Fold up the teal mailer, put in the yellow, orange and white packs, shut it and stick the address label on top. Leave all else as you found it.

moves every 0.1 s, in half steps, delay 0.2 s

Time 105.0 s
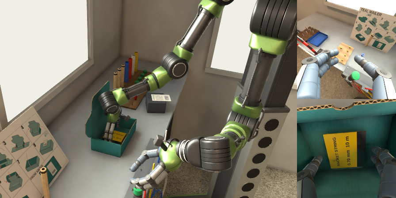C530 R473713533500600499474499403117t500432646i512567646m488566647e545627548 L501642389420559487484501599036t500527645i512474646m488474647e592633449

R558410618473492498500
R562426635473492501500
R565444645475494504500
R566458650479496506500
R566470650483498508500
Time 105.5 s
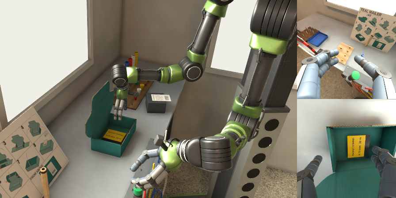C530 R483693553500598481480482404117t500432646i512567646m488566647e567633560 L501642389420559487484501599036t500527645i512474646m488474647e592633449

R564480651487500510500
R562490652492502512500
R564498654494502512500
R564504654499504511500
R562510655502506512500
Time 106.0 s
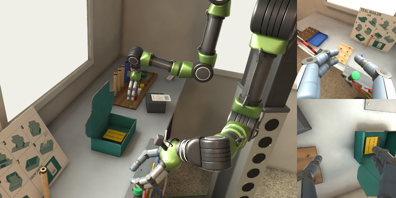C530 R495688582495595470482469407117t500432646i512567646m488566647e578633561 L501642389420559487484501599036t500527645i512474646m488474647e592633449

R561516653504510512500
R560522652509512511500
R558528650512512511500
R557534652516514510500
R552538653519516508500
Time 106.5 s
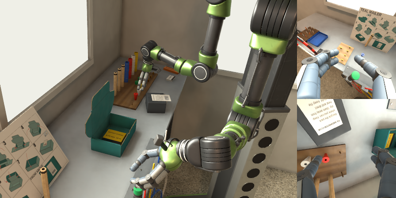C530 R508691618484594471479468408117t500432646i512567646m488566647e578633561 L501642389420559487484501599036t500527645i512474646m488474647e592633449

R550542647522518505500
R537540624521516504500
R525534595520514502500
R513522558514508502500
hold
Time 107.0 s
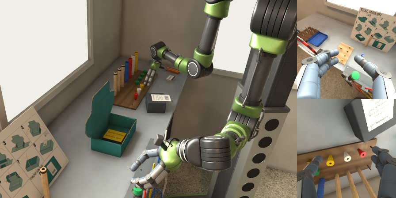C530 R518699648476596485471478407117t500432646i512567646m488566647e573633569 L501642389420559487484501599036t500527645i512474646m488474647e592633449

hold
hold
hold
hold
B501497498
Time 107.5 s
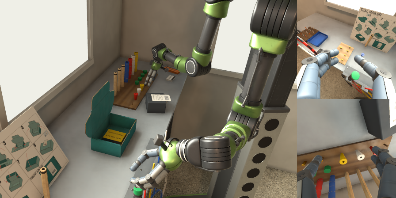C530 R519701653475596490468482407117t500432646i512567646m488566647e572633570 L501642389420559487484501599036t500527645i512474646m488474647e592633449

B502488493
B505475485
B507462478
B509452472
R497508512 B509445468
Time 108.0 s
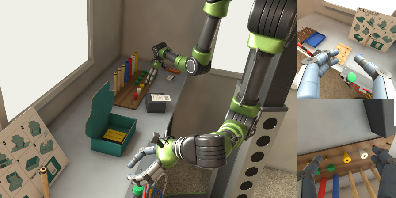C530 R522700661475596492465483408117t500432646i512567646m488566647e571633581 L495642397420559490487500599036t500527645i512474646m488474647e587633459

B510442466
B509443466
B509448469
B507456473
B506466479
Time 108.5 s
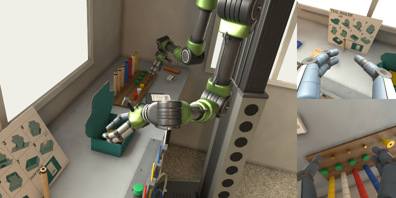C530 R532702702474596494454482413117t500432646i512567646m488566647e572633613 L473642444419559499500501600036t500527645i512474646m488474647e572633491

B504477486
B502490494
hold
hold
hold
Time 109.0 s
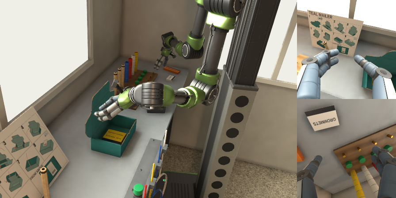C530 R539702719474596495450482416117t500432646i512567646m488566647e573633625 L466641465419559503505501600036t500527645i512474646m488474647e567633503

hold
hold
hold
hold
hold
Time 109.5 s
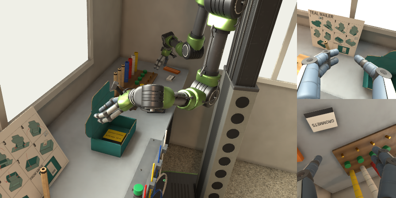C530 R538701718474596495450482415117t500432646i512567646m488566647e573633625 L466642463419559504505501600036t500527645i512474646m488474647e568633503

hold
R515496516504502499500
R531500539506502498500
R552508571510504497500
R568518592512504496500
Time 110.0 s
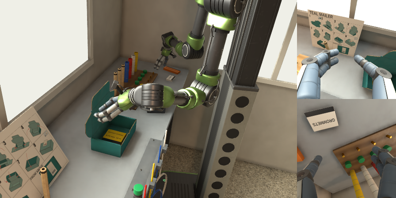C530 R539701719474597497449484415117t500432646i512567646m488566647e573633626 L466642463419559504505501600036t500527645i512474646m488474647e568633503

R578528604515506496500
R582532609516506495500
R580538607516506495500
R577542603513506494500
R563544585512504496500
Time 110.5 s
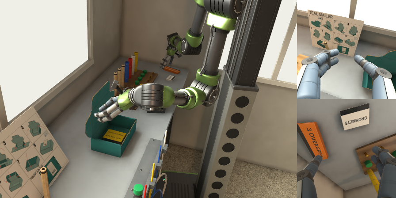C530 R554706740477597506446493416117t500432646i512567646m488566647e572630641 L466642463419559504505501600036t500527645i512474646m488474647e568633503

R546540561510504497500
R526528533
hold
R504502502502500499500
hold
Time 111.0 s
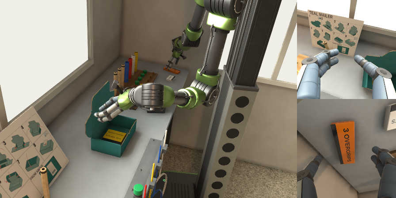C530 R565715755480597513444500417117t500432646i512567646m488566647e573625655 L466642464419559504505501600036t500527645i512474646m488474647e568633503

hold
hold
hold
hold
R503498498
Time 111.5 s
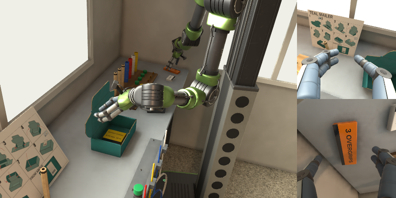C530 R565715755480597514444500417117t500432646i512567646m488566647e573624655 L466642463419559504505501600036t500527645i512474646m488474647e568633503

hold
hold
hold
R499484493
R494476487
R492488483500498500500
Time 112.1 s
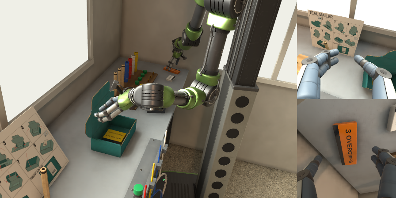C530 R565714755480597514444500417117t500432646i512567646m488566647e573625654 L466642463419559504505501600036t500527645i512474646m488474647e568633503

R493510485
R497516490
hold
hold
hold
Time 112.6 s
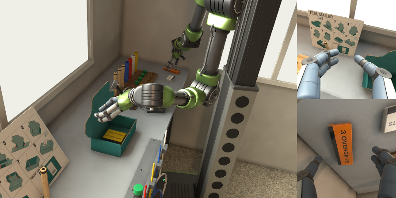C530 R564715753480597513444500417117t500432646i512567646m488566647e573626652 L466642463419559504505501600036t500527645i512474646m488474647e568633503

hold
R508514504t500504500i500495500m500497500
R512528508t500511500i500488500m500489500
R512536508t500511500i500488500
R507534505t500511499i500488500m500490499
R503522500t500511499i500488500m500490499
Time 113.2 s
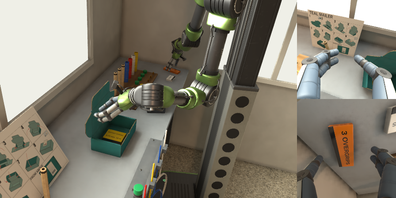C530 R564717753480597514444500417109t500436646i512562647m488563647e573625654 L466642463419559504505501600036t500527645i512474646m488474647e568633503

Rt500511500i500488500m500489500
Rt500511500i500490500m500488500
Rt500504500i500497500m500497500
Rt500503500i500497500m500498500
Rt500502500m500499500
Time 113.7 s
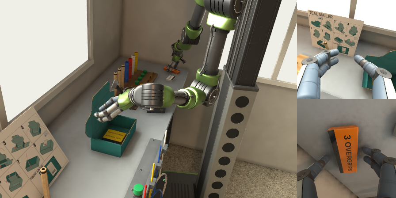C530 R565722754480597513444500417072t500455645i512543646m488545647e573623658 L466642463419559504505501600036t500527645i512474646m488474647e568633503

Rt500504500i500497500m500496500
Rt500505500i500495500m500495500
Rt500505500i500495500m500495500
Rt500505500i500495500m500495500
Rt500505500i500495500m500495500
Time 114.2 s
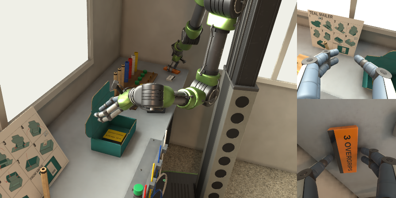C530 R565722754480597513444500417063t500460645i512539646m488541647e573623658 L466642463419559504505501600036t500527645i512474646m488474647e568633503

Rt500505500i500495500m500495500
Rt500505500i500495500m500495500
Rt500505500i500495500m500495500
Rt500505500i500495500m500495500
Rt500501500i500499500m500495500
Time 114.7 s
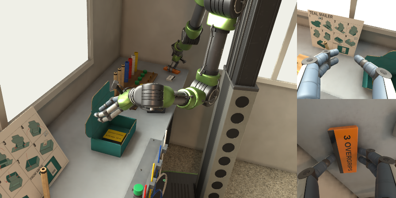C530 R565722754480597514444500417051t500466645i512533647m488535647e573623658 L466642463419559504505501600036t500527645i512474646m488474647e568633503

Rt500499500m500499500
Rt500504499i500497499m500498499
Rt500508498i500495499m500496499
Rt500511498i500493499m500494499
hold
Ri500493499m500493499
Ri500492499
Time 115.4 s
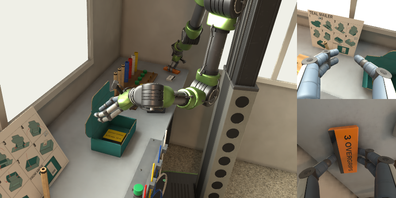C530 R565722754480597513444500417045t500469645i512531647m488532647e573623658 L466642463419559504505501600036t500527645i512474646m488474647e568633503

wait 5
R502494499
R502484499
R489468480500502497500
R468450444503504490500
R445438406502506483500
R433438374502506480500
R429442357502502480500
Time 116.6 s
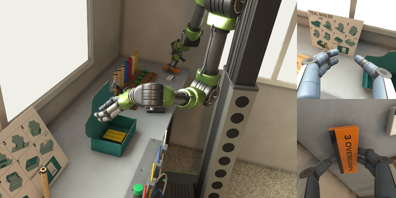C530 R562716749484598514443502418045t500469645i512531647m488532647e572628645 L466642464419559504505501600036t500527645i512474646m488474647e568633503

R429452347501496482500
R431458346499488483500
R431464346498482484500
R432468344494480487500
R433470342493478488500
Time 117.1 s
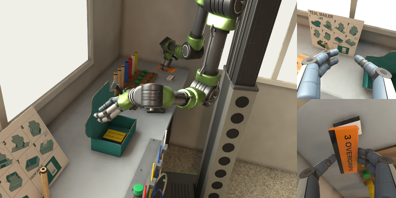C530 R548706722497599516445511417045t500469645i512531647m488532647e574633622 L466642463419559504505501600036t500527645i512474646m488474647e568633503

R433472342493476491500
R434474340493476491500
R434478340492474493500
R437480341491474495500
R437482341491472495500
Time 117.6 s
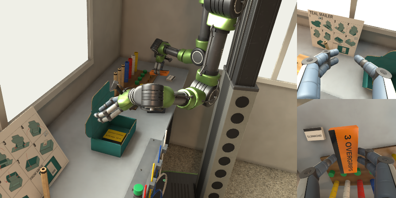C530 R533699688504599512460513409045t500469645i512531647m488532647e586633606 L466642463419559504505501600036t500527645i512474646m488474647e568633503

R438482339489472496500
R436484339488472497500
R437486338489472499500
R437488338487470500500
R437490338488468502500
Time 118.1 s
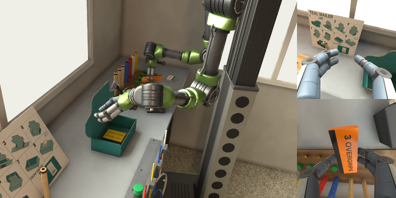C530 R519695654506599508480509403045t500469645i512531647m488532647e595631610 L466642463419559504505501600036t500527645i512474646m488474647e568633503

R437490338487468503500
R439492337488468504500
R440492335488466504500
R440494335488466507500
R440498335488464507500
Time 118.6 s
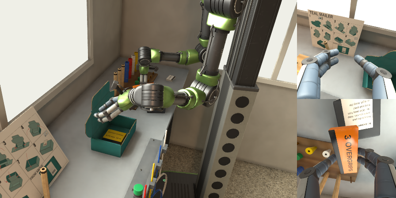C530 R504693616504600502505502400045t500469645i512531647m488532647e585633618 L466642463419559504505501600036t500527645i512474646m488474647e568633503

R440500335487464510500
R440500335489462512500
R442502334489462512500
R442504334490460513500
R443508336490458516500
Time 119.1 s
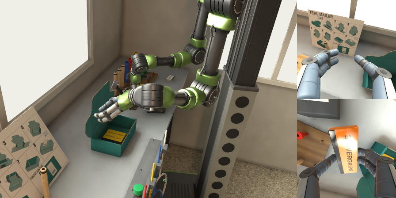C530 R493692584499600496528497404045t500469645i512531647m488532647e573633613 L466642463419559504505501600036t500527645i512474646m488474647e568633503

R442512337491456517500
R442516337491454520500
R445520347492456522500
R454526375493466521500
R465528411494478515500
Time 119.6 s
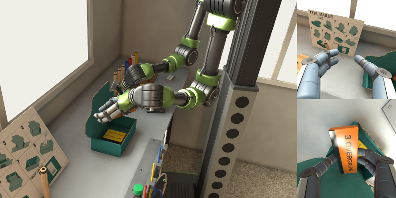C530 R478695545489599488559497420045t500469645i512531647m488532647e556629596 L466642463419559504505501600036t500527645i512474646m488474647e568633503

R480520452
R491508479498496504500
hold
hold
R501498502498500501500
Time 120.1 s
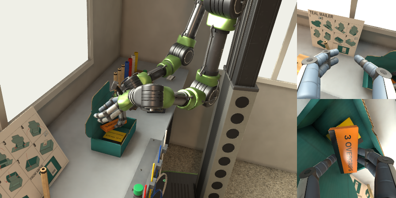C530 R472700530483597484569500428045t500469645i512531647m488532647e552626589 L466642463419559504505501600036t500527645i512474646m488474647e568633503

hold
hold
R501508502
R501520502
R502540503
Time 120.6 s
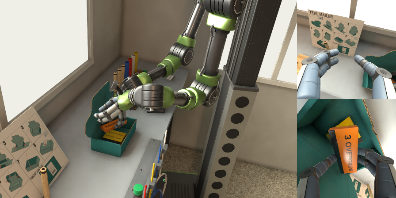C530 R472700530483597483569500428045t500469645i512531647m488532647e552626589 L466642463419559504505501600036t500527645i512474646m488474647e568633503

R502558503
R502570503
R503574500
R503560500
R504542502
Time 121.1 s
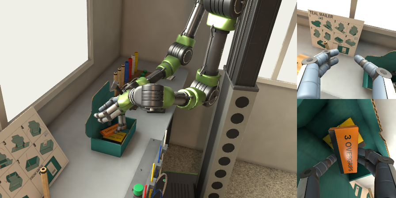C530 R472709530483597483569500428045t500469645i512531647m488532647e550625586 L466642463419559504505501600036t500527645i512474646m488474647e568633503

R502522503
hold
hold
hold
hold
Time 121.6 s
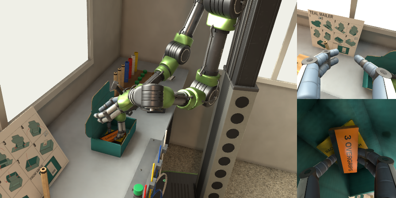C530 R472718530483597483569500428045t500469645i512531647m488532647e546622583 L466642463419559504505501600036t500527645i512474646m488474647e568633503

hold
Rt500507499m500494499
Rt500503500i500497500m500497500
Rt500499500i500501500m500501500
Rt500498500i500502500m500502500
Rt500497500i500503500m500503500
Rt500496500i500504500m500504500
Rt500490500i500510500m500509500
Rt500484500i500519499m500515500
R503498500i500520499
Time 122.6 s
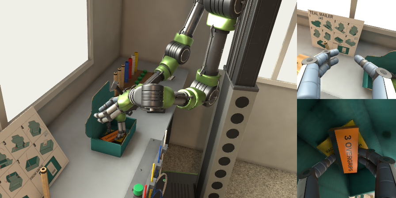C530 R472718531483597483569500428053t500465645i512534647m488535647e546622583 L466642463419559504505501600036t500527645i512474646m488474647e568633503

Ri500518499m500508500
Ri500504500
Ri500497500
Ri500494501
R501490502
